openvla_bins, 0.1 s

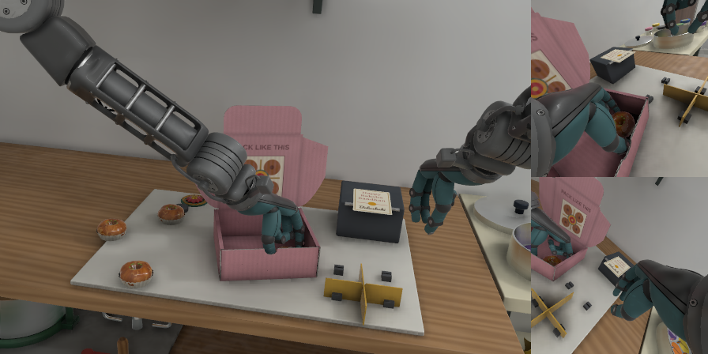R 254 68 846, -12 88 46, -16 -48 86, 16, tips 15 31 124, 24 62 125, 6 62 125, -10 40 66. L 38 137 919, 20 96 20, -58 28 -77, 39, tips 15 -9 124, 15 -84 126, 6 -43 72, -10 -41 64. Base. Camera 497, 5 -92 -38

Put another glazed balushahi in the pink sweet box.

128 128 128 128 128 128 42 128 128 128 128 128 128 128 128 128 128 128 128 128 127 128 128 128 128 100 128 128 128 128 128 128 128 128 128 128 128 128 128 128 128
